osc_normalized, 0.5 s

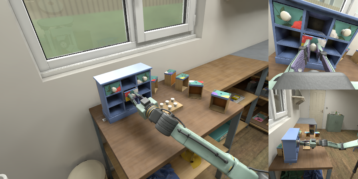R 891 -100 133, 100 0 2, 0 -97 23, 19. Base. Camera 321 188 528, 78 -40 -48, -50 -86 -10

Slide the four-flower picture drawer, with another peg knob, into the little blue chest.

[0.111, 0.000, 0.001, 0.000, 0.000, 0.000, 1.00, 0.000, 0.000, 0.000]
